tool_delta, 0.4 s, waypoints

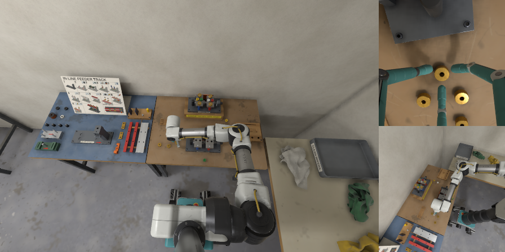R -93 1147 455, 0 100 0, -67 0 -74, 37, tips 0 -25 199, 22 12 200, -22 12 199. Base. Camera 1173, 0 89 45, 100 0 0

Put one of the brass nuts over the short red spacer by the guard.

R500500511500500500499t500501500i499500500m501500500
